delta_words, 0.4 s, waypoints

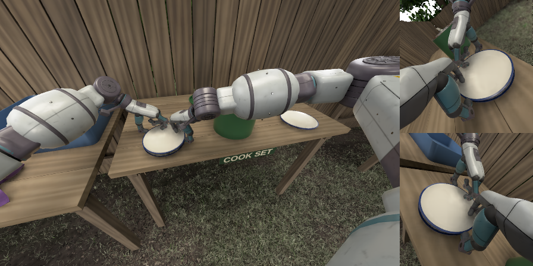R -86 405 474, -5 99 10, -69 -11 72, 33, tips 22 21 136, 24 94 138, 9 54 93. L -218 403 513, 9 99 8, -97 10 -22, 33, tips 23 -21 137, 24 -94 137, 9 -54 93. Base. Head -28 39. Camera 438, 0 63 77, 100 0 0

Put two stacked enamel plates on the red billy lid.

R left 1 up 19 tipaway 3 tipright 1 close 3t503503499i500500499m500500500 L right 3 up 19 near 1 tipaway 3 tipright 1 close 4t503496498i500500500m500500500 B500500500 E500500
